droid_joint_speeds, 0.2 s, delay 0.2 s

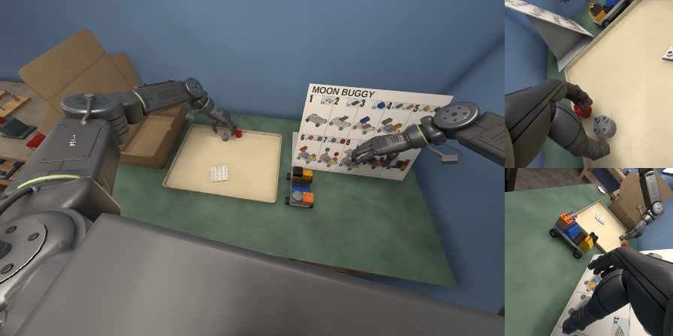R joints 91 61 -106 86 130 -67 -85, 489 -282 129, 0 0 -100, -11 99 0, 80, tips 13 -7 104, 18 85 106, 3 85 106, -11 86 102, -23 83 88. L joints 77 42 -99 59 131 -59 -84, 581 247 47, 0 0 -100, -13 99 0, 58, tips 12 -4 104, 20 -75 105, 6 -74 105, -8 -34 55, -18 -33 50. Torso joints 728. Camera 121 15 582, 50 12 -86, 23 -97 0

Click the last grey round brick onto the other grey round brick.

[0.00, 0.00, 0.00, 0.00, 0.00, 0.00, 0.00, 0.01, 0.000, 0.000, 0.000, 0.000, 0.000, 0.000, 0.000, 0.000, 0.000, 0.000, 0.000, 0.000, 0.000, 0.000, 0.000, -0.03, -0.01, 0.01, -0.03, 0.00, 0.00, -0.03, 0.30, 0.000, -0.012, 0.000, 0.000, 0.010, 0.000, 0.000, 0.008, 0.000, 0.000, 0.000, 0.000, 0.000, 0.000, 0.000, 0.000]
